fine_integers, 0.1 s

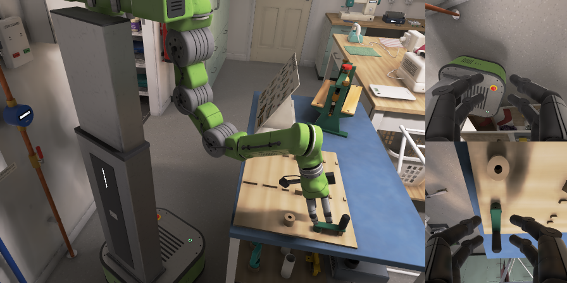R 63 -702 946, 16 -34 -93, 90 43 0, 44, tips 18 -30 146, 18 30 147, -18 30 147, -18 -30 147. L 134 387 553, -6 -20 -98, 98 19 -10, 40, tips 18 28 147, 18 -27 147, -18 -27 147, -18 27 147. Base. Camera -596 -786 1574, 67 48 -56, 60 -80 3
6255,-70218,94583,14988,23662,-2878,4404,1839,-3035,14632,1842,2969,14679,-1842,2967,14663,-1842,-2988,14670,13420,38726,55299,19292,23574,-2930,3958,1842,2821,14679,1842,-2737,14680,-1842,-2738,14680,-1842,2740,14679,0,0,0

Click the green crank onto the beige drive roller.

6709,-71046,92261,15099,23598,-2915,4412,1839,-2977,14643,1842,3002,14685,-1842,3000,14669,-1842,-2984,14672,13423,38717,55307,19294,23577,-2934,4003,1842,2857,14685,1842,-2770,14687,-1842,-2770,14687,-1842,2772,14686,-9,0,-1
